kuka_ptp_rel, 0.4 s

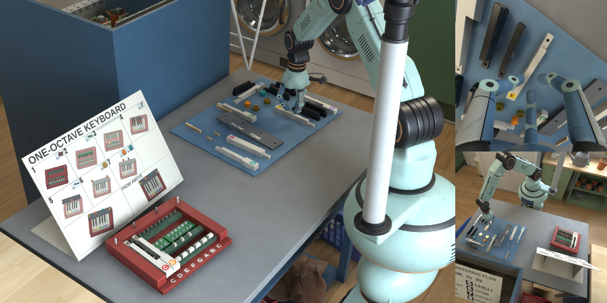R joints 20 44 93 2 40 -116, 508 -188 59, -1 0 -100, -8 100 0, 26, tips 0 -21 146, 18 10 147, -18 10 147. Torso joints 320. Base. Camera -576 1213 1140, 57 -57 -59, -70 -71 1

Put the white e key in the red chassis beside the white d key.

PTP_REL {A1 0.24, A2 1.06, A3 -0.30, A4 0.06, A5 -0.75, A6 -0.30}
GRIP(25.9)
